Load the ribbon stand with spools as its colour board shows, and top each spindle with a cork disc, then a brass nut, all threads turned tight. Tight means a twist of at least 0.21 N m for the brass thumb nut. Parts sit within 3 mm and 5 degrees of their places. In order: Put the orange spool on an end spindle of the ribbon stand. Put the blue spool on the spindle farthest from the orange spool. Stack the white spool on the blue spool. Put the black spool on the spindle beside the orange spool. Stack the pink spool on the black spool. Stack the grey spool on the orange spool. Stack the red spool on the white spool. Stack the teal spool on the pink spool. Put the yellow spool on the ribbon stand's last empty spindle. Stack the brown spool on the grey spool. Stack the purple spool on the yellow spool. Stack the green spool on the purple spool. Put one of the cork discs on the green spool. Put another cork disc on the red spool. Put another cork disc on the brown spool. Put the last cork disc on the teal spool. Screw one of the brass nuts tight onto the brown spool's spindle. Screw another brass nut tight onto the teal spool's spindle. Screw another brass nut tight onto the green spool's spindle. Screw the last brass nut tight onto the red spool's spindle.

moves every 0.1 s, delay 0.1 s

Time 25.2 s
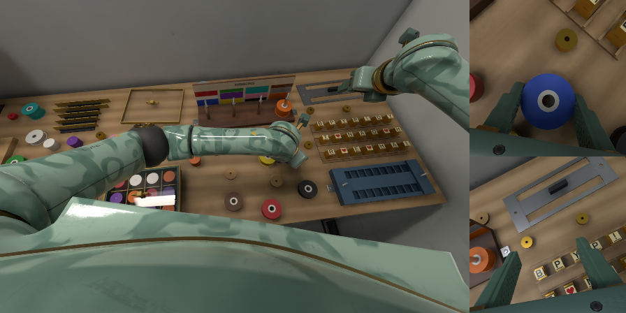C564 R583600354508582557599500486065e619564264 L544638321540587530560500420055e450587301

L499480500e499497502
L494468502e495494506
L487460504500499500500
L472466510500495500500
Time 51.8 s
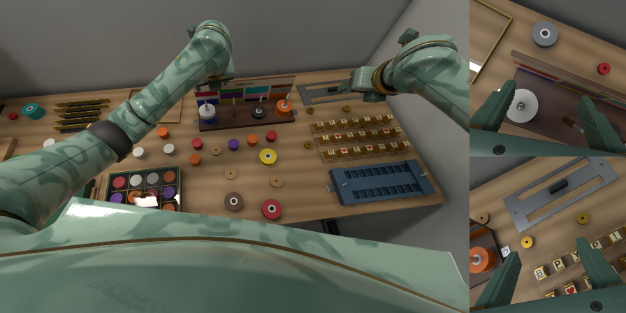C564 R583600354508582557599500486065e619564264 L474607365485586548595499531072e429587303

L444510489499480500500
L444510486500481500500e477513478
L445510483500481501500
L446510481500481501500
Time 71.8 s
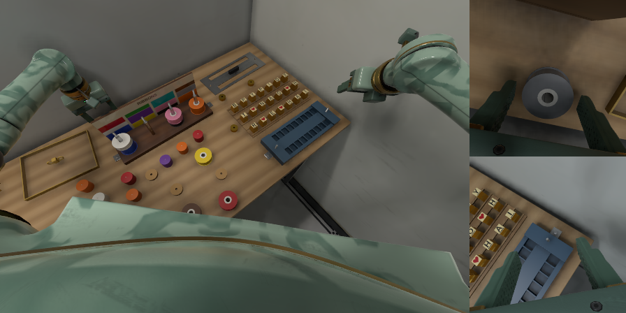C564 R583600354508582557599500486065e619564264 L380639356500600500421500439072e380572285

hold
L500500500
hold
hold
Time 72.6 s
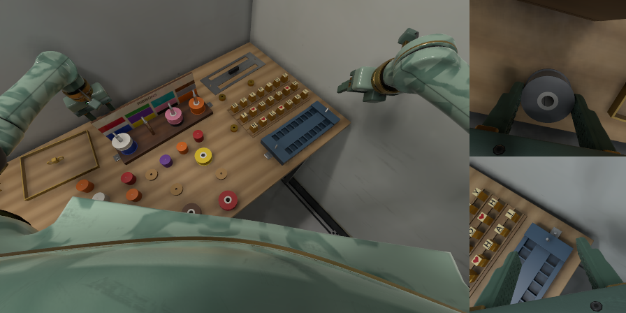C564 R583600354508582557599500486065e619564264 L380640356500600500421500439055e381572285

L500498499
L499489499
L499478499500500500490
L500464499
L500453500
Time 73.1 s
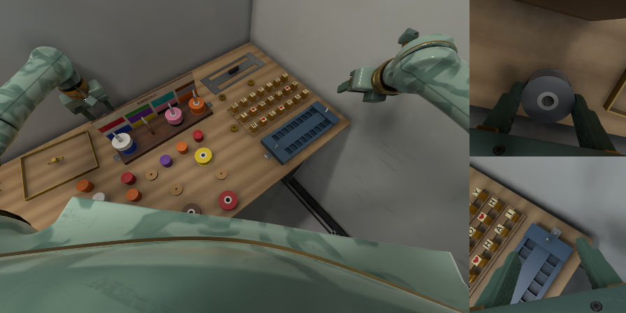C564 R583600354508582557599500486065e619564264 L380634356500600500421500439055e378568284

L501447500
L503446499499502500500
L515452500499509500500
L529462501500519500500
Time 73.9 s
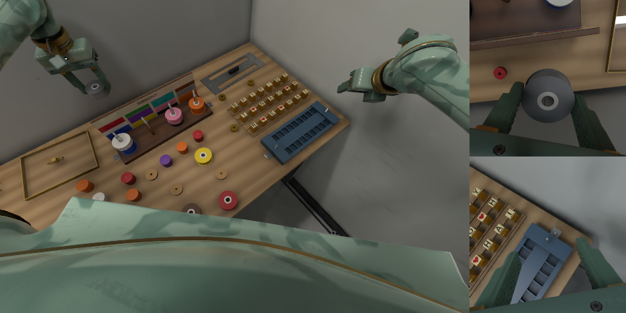C564 R583600354508582557599500486065e619564264 L397604357500600500402500481055e377560288

L541502502500548500500e521517515
L539502502500547500500e521514514
L537502502500547500500e521512513
L536502502500547500500e523513513
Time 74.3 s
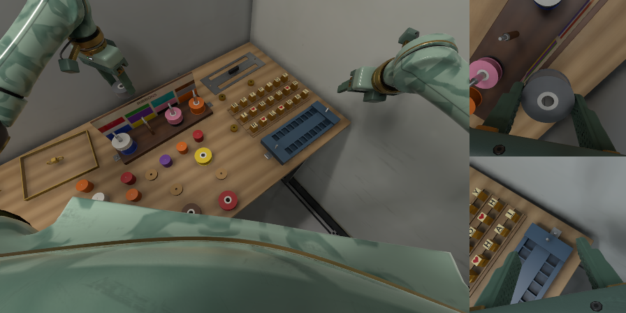C564 R583600354508582557599500486065e619564264 L417605358500600500419500558055e388568296

L536502502500548500500e522511512
L537502502501548500500e520505513
L537502502501547500500e520503513
L538501502500547499500e521502513
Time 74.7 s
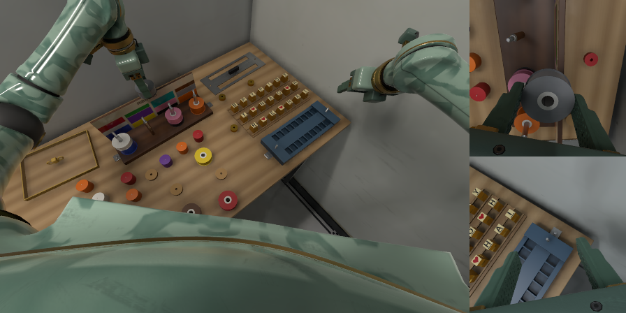C564 R583600354508582557599500486065e619564264 L431606359500600500469500595055e395570300

L540502502500548500500e525503514
L542502503501547500500e527502514
L546502503501546500500e532503514
L547502503500542499500e532500514
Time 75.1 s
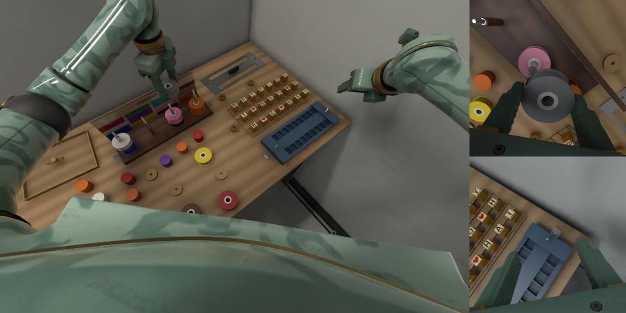C564 R583600354508582557599500486065e619564264 L451607361500600500548500588055e409572308

L538502502500531500500e527499510
L527501501501520500500
L513500500501509499500
hold
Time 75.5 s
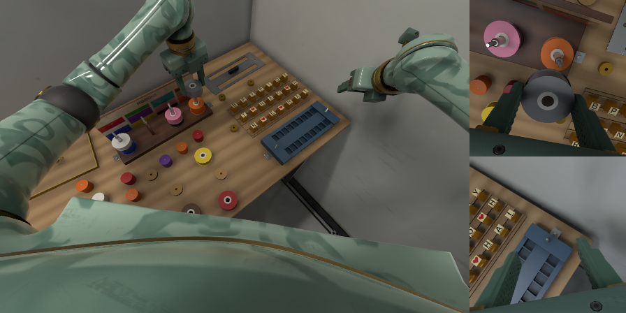C564 R583600354508582557599500486065e619564264 L466608362500600500579500561055e418572311

hold
hold
L494501508
L489503515
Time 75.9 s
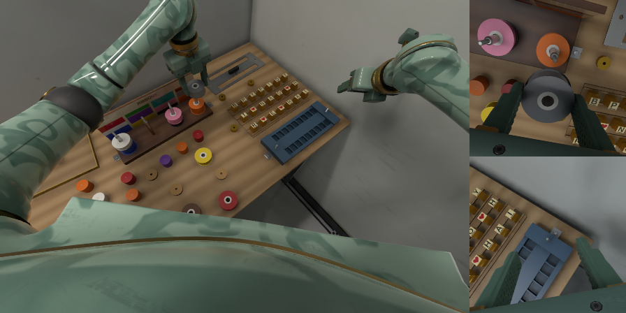C564 R583600354508582557599500486065e619564264 L466608362500600500579500561055e418572311

L489503516
L491504513
L495508507
L498515502
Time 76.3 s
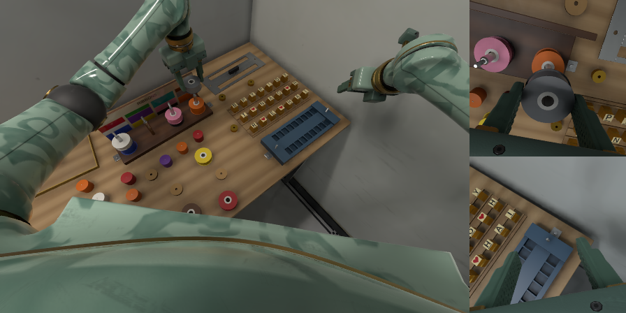C564 R583600354508582557599500486065e619564264 L461610369500600500579500561055e421572312

L500522500
L500527500
L500529499
L500528499
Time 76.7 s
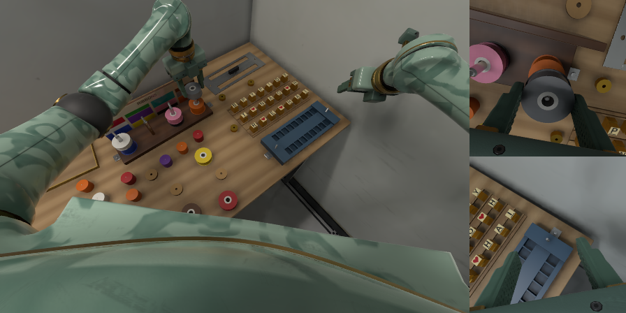C564 R583600354508582557599500486065e619564264 L461620369500600499579500561056e422577309

L500521500
L500512500
L500504500
hold
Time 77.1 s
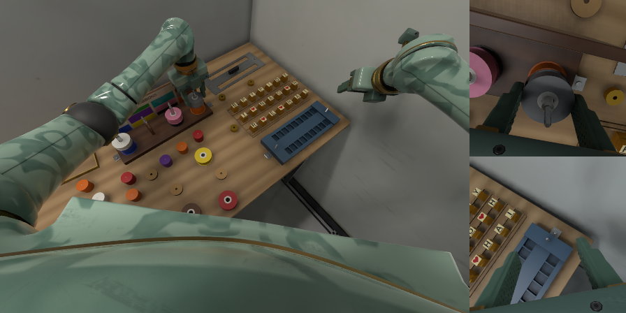C564 R583600354508582557599500486065e619564264 L461628369500600500579500561055e423579308

L500501500
hold
L500501500500500500510
hold
L500500500
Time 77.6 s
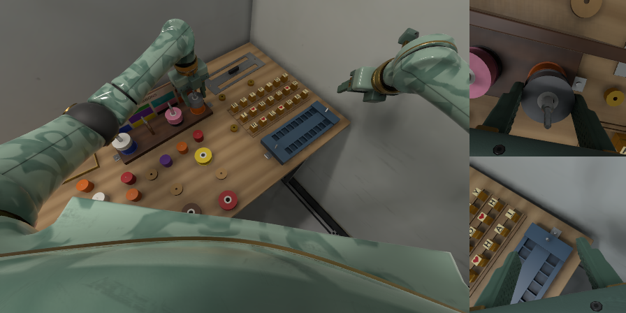C564 R583600354508582557599500486065e619564264 L461629369500600500579500561065e423579308

hold
L500497500
L500490500
L501480499500501500500
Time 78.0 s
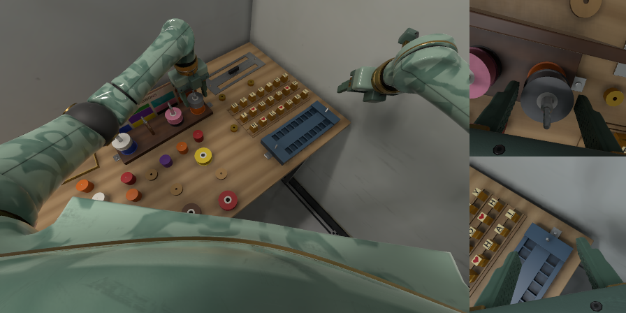C564 R583600354508582557599500486065e619564264 L461627369500600500579500561065e423579308

L505467494500502500500
L511461486501505501500
L521470476503514502500
L531486467504523503500
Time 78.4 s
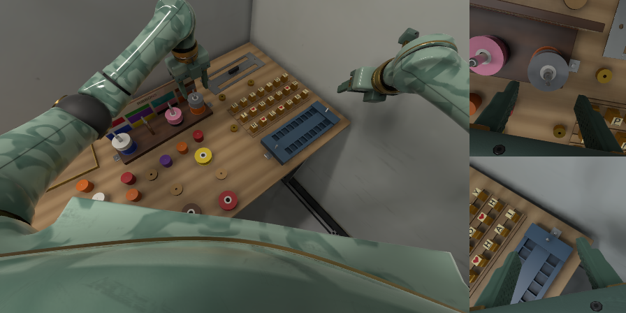C564 R583600354508582557599500486065e619564264 L466613364499600503585500552065e421575310

L536494462505528503500e506511494
L537496461506532502500e505509496
L538496461508535501500e504506497
L538497462508537501500
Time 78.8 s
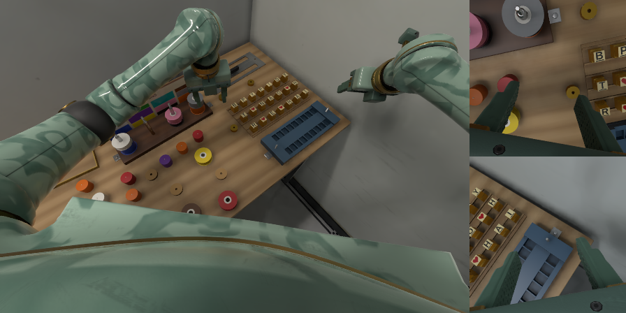C564 R583600354508582557599500486065e619564264 L482610348499599514600500508065e422579308

L540497461509540499500
L540497461509541497500
L540496461508541496500e516522484
L541496461508541495500e518522482
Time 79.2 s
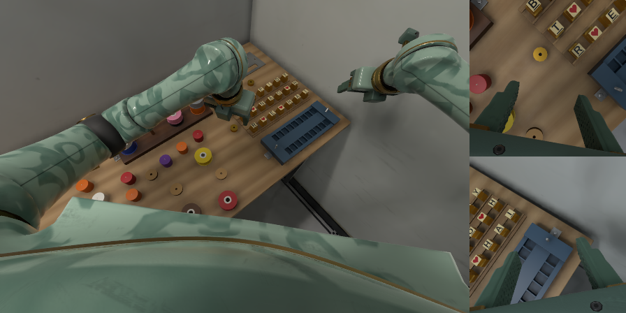C564 R583600354508582557599500486065e619564264 L497609333512596524590500456065e426584304

L541496460507539494500e517519483
L540495459506538493500e516516484
L540495458504537492500e517513486
L540496458503534492500e519510488
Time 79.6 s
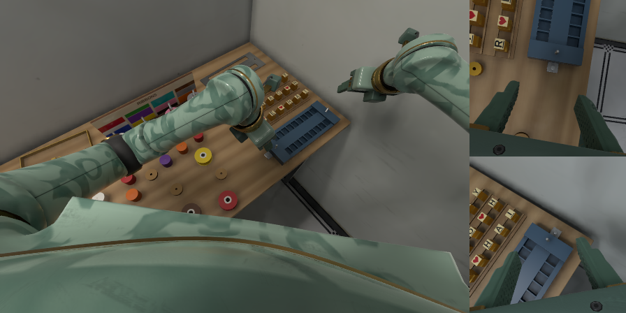C564 R583600354508582557599500486065e619564264 L518607313537591518544500410065e436594296

L539496459502530493500e521508489
L536495461501525494500e522506491
L527497469500518495500e519504493
L518498479500511497500e513502495
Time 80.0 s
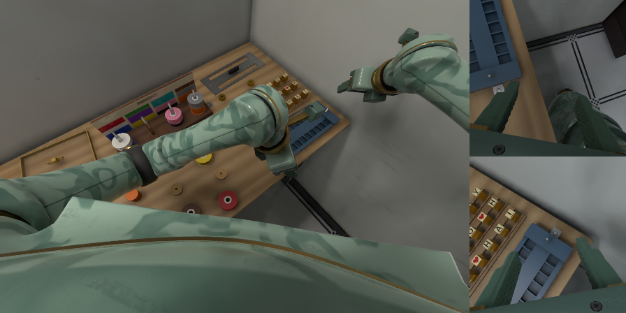C564 R583600354508582557599500486065e619564264 L533605297549587504508500400065e445596292

L509499489
hold
hold
hold
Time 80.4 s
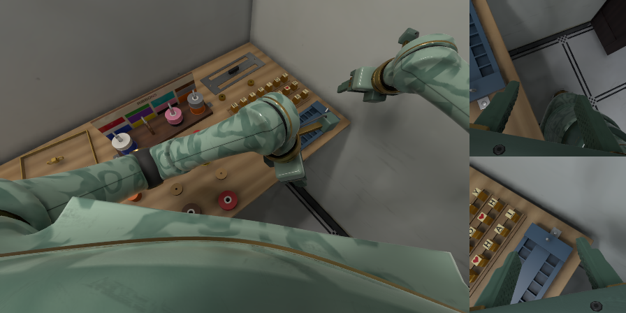C564 R583600354508582557599500486065e619564264 L535605294550587502504500400065e447596291

hold
hold
hold
L499500500
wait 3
B498502504
B492509515
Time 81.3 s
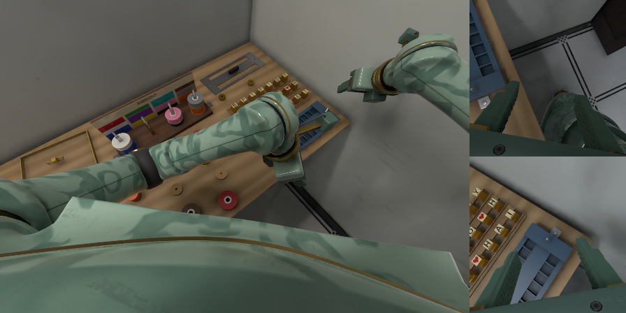C564 R583600354508582557599500486065e619564264 L535605295550587502504500400065e447596291

B483519531
B476526544
B471531553
B469532555
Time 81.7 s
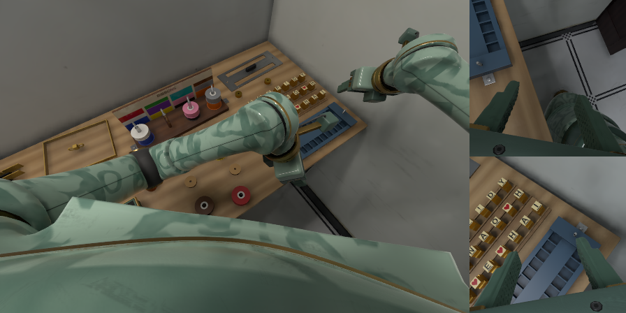C564 R583600354508582557599500486065e616564265 L535605295550587502504500400065e444596289

B471530552
B477525543
B485517529
B493508513
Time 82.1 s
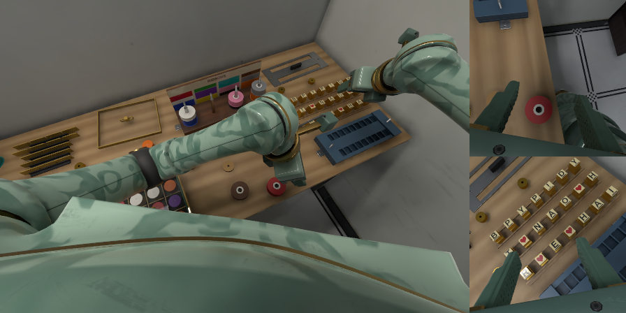C564 R583600354509582557599499486065e619564265 L535605295550587502504500400065e447596291

hold
hold
hold
hold
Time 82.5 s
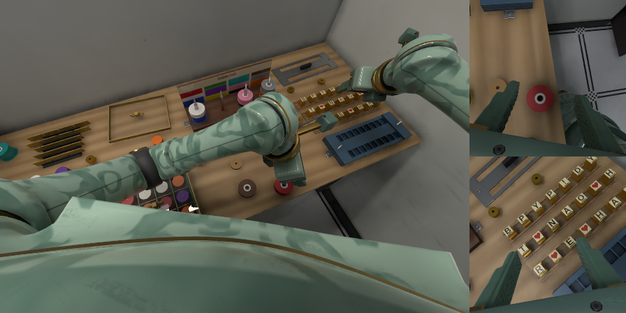C564 R583600354508582557599500486065e619564264 L535605295550587502504500400065e446596291

hold
hold
L500506500500500500507
L500514500
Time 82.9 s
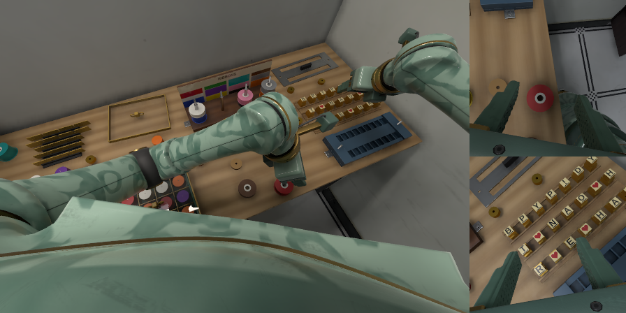C564 R583600354508582557599500486065e619564264 L535606295550587502504500400065e446597291

L500525500
L500534499
L500538500e489513481
L500535500e491511482
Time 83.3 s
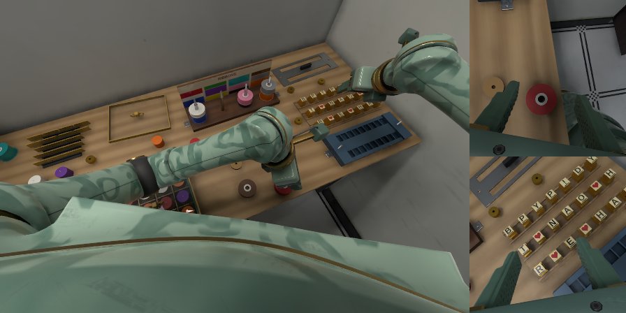C564 R583600354508582557599500486065e619564264 L535618295550587502504500400070e443601284

L500527500
L500518500
L499509500
hold
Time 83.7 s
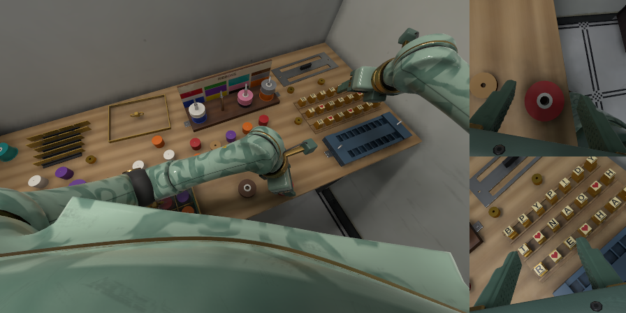C564 R583600354508582557599500486065e619564264 L535628295550587502504500400072e441603281

hold
hold
L500507498
L499516498
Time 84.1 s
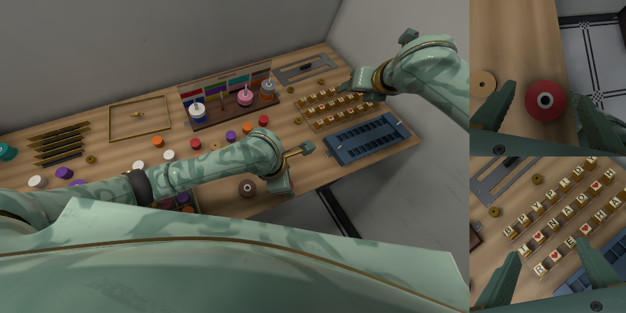C564 R583600354508582557599500486065e619564264 L535630294550587502504500400072e440604281

L499521499
L499521499
L499517500
L499512500e498503494
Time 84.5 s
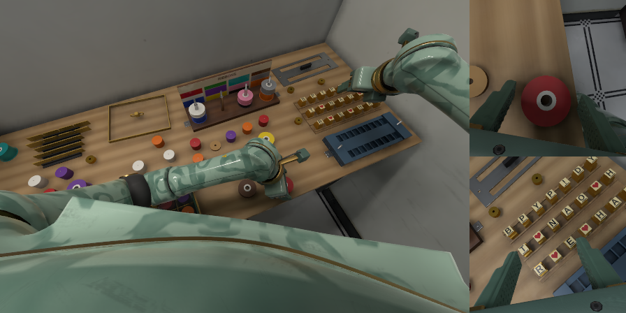C564 R583600354508582557599500486065e619564264 L535639294549587502504500400072e438605279

L500506500
hold
hold
hold
L500499499500500500477
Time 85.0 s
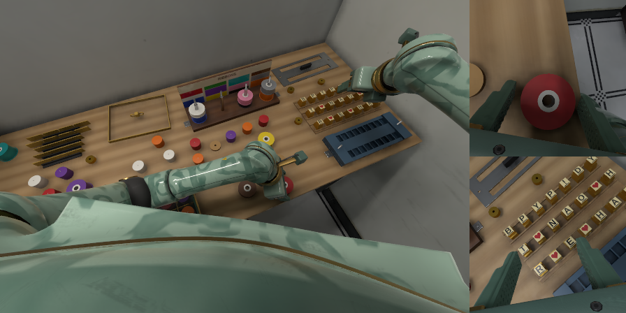C564 R583600354508582557599500486065e619564264 L535641294550587502504500400072e438605277

hold
hold
L499500500
L499495500
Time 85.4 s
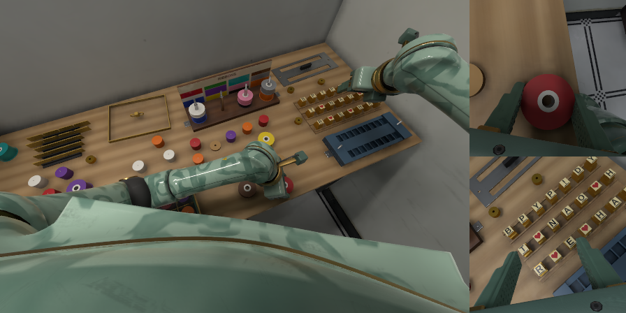C564 R583600354508582557599500486065e619564264 L535640294550587502504500400053e439605277

L500487500500500500495
L495478504500498500500
L485471511500494500500
L474472520500488500500e484498504
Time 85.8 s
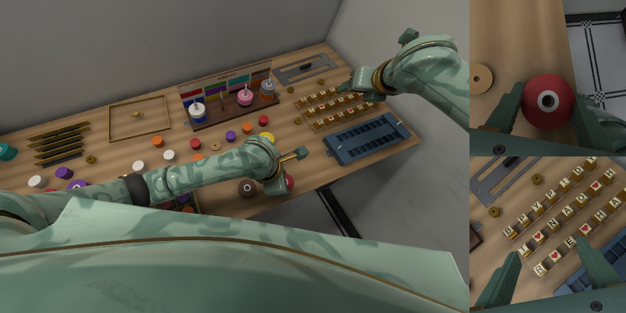C564 R583600354508582557599500486065e619564264 L533634296550587503506500400053e438605279

L465479528500481500500e478500499
L460485532500476500500e475501496
L459487533500473500500e478501494
L460487532500471500500e482501493
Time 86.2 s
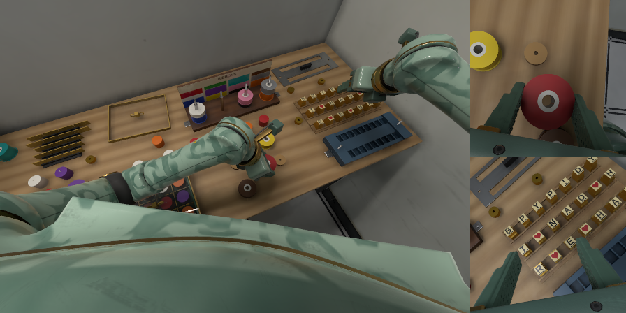C564 R583600354508582557599500486065e619564264 L518625308547587517535500407053e429604280

L461488531500470500500e487501493
L462489530500470501500e492501493
L462489529500470501500e496502494
L461488529501470501500e499502495
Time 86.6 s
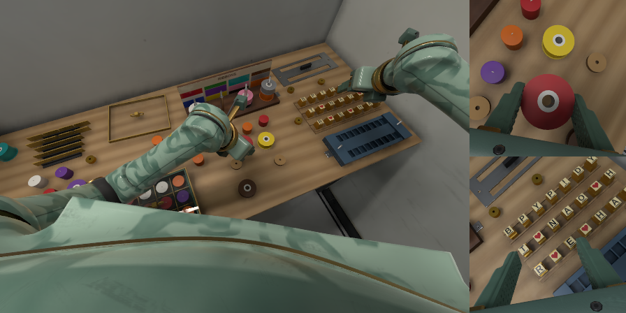C564 R583600354508582557599500486065e619564264 L499619323533587537576499435053e423605276

L460488530501469501500e503502496
L460488530500470500500e506502498
L458487530500470500500e508502500
L457487530500472501500e509501502
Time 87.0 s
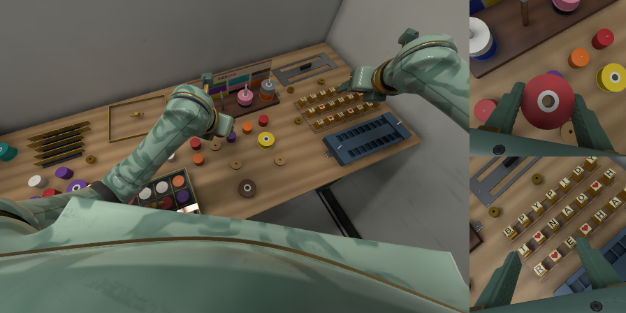C564 R583600354508582557599500486065e619564264 L481613335514587548597499474053e424605275

L457487530500476501500e508499505
L464489525500481500500
L473492518500487500500
L484494511501493501500
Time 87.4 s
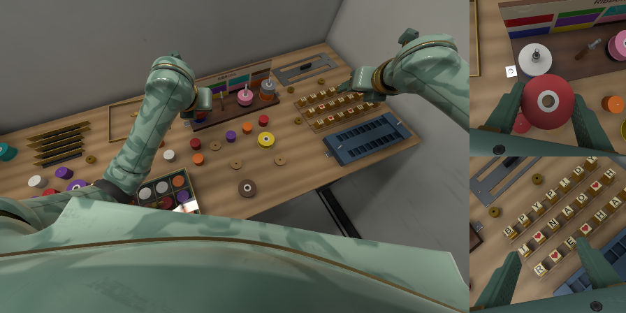C564 R583600354508582557599500486065e619564264 L466609346499587550600499502053e426605278

hold
L498499501
hold
hold
